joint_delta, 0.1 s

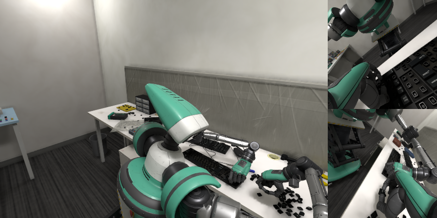R joints 111 57 -89 95 127 -81 -73, 516 -177 88, 1 1 -100, -32 95 0, 3, tips 17 33 106, 18 59 107, 6 44 65, -10 42 57, -22 41 52. L joints 101 9 -89 59 125 -105 -109, 495 -8 14, -14 -1 -99, 95 28 -14, 9, tips 18 -30 106, 18 -64 107, 6 -44 64, -10 -42 57, -22 -42 52. Torso joints 108. Base. Camera -137 -554 702, 36 87 -33, 92 -38 -1

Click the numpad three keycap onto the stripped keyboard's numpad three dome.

R500500500500500500500497t500502498i501496498m500500500r500500500l501499501 L505503506508503496509501t500500500i499499501m500500501r500500500l501501501 B500500500
